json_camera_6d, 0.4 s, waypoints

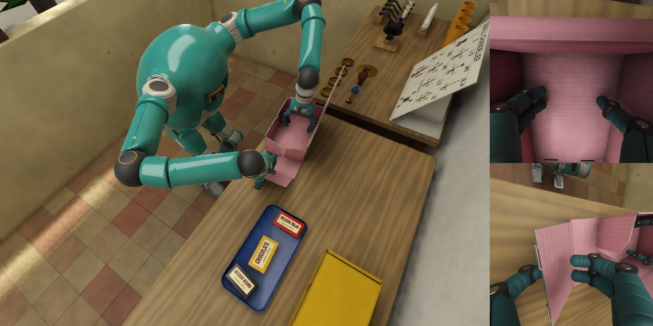R 82 23 842, 29 9 95, 37 -93 -2, 25, tips 0 -35 132, 12 7 131, -12 7 131. L 219 -153 991, 5 53 85, 87 39 -30, 75, tips 0 47 145, 12 -46 147, -12 -45 147. Base. Camera 785, -6 -53 -84
{"right": {"position": [0.082, 0.023, 0.842], "rotation": [-0.883, -0.362, 0.298, 0.373, -0.928, -0.024], "gripper": 0.025, "thumb": [0.000, -0.035, 0.132], "index": [0.012, 0.007, 0.131], "middle": [-0.012, 0.007, 0.131]}, "left": {"position": [0.219, -0.153, 0.991], "rotation": [0.486, -0.754, 0.442, 0.873, 0.389, -0.295], "gripper": 0.075, "thumb": [0.000, 0.047, 0.145], "index": [0.012, -0.046, 0.147], "middle": [-0.012, -0.045, 0.147]}, "base": [0.000, 0.000, 0.000]}

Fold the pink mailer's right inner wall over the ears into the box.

{"right": {"position": [0.098, -0.035, 0.814], "rotation": [-0.883, -0.362, 0.298, 0.372, -0.928, -0.024], "gripper": 0.010, "thumb": [0.000, -0.024, 0.129], "index": [0.012, 0.002, 0.127], "middle": [-0.012, 0.002, 0.127]}, "left": {"position": [0.220, -0.148, 0.999], "rotation": [0.482, -0.758, 0.439, 0.874, 0.384, -0.297], "gripper": 0.073, "thumb": [0.000, 0.046, 0.145], "index": [0.012, -0.043, 0.147], "middle": [-0.012, -0.046, 0.147]}, "base": [0.000, 0.000, 0.000]}
